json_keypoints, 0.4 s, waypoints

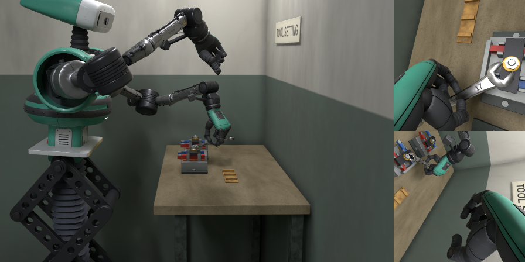R 487 -139 360, 57 -1 -82, 1 100 -1, 17, tips 17 24 106, 17 70 108, 7 43 74, -10 40 66, -22 39 59. L 483 170 74, -22 25 -94, -65 69 33, 4, tips 17 -32 108, 19 -57 107, 6 -45 63, -10 -43 57, -22 -42 51. Base. Camera 374 -1639 442, 3 98 -17, 100 -3 0
{"right": {"points": [418.7, -137.6, 458.7, 486.7, -157.7, 360.1, 487.2, -120.5, 359.9], "thumb": [16.8, 24.2, 106.0], "index": [17.0, 69.5, 107.6], "middle": [6.5, 43.3, 74.3], "ring": [-10.0, 40.4, 65.9], "little": [-21.7, 39.2, 59.5]}, "left": {"points": [509.4, 140.0, 187.6, 474.8, 178.2, 78.5, 490.5, 161.6, 70.4], "thumb": [17.1, -31.6, 108.3], "index": [18.5, -56.8, 107.1], "middle": [6.4, -44.8, 63.3], "ring": [-9.8, -42.6, 56.5], "little": [-22.0, -41.7, 51.2]}, "base": [0.0, 0.0, 0.000]}

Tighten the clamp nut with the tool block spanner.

{"right": {"points": [418.6, -137.8, 458.9, 486.6, -157.9, 360.4, 487.1, -120.6, 360.2], "index": [17.0, 69.6, 107.6], "middle": [6.5, 43.4, 74.4], "ring": [-10.0, 40.3, 65.2], "little": [-21.5, 39.3, 59.5]}, "left": {"points": [510.3, 139.3, 185.1, 477.2, 176.1, 75.3, 490.1, 162.4, 68.6], "thumb": [18.2, -42.6, 100.3], "index": [19.6, -49.0, 103.7], "middle": [6.4, -44.8, 62.3], "ring": [-10.8, -43.6, 55.6], "little": [-21.7, -41.8, 51.2]}, "base": [0.1, 0.0, 0.000]}
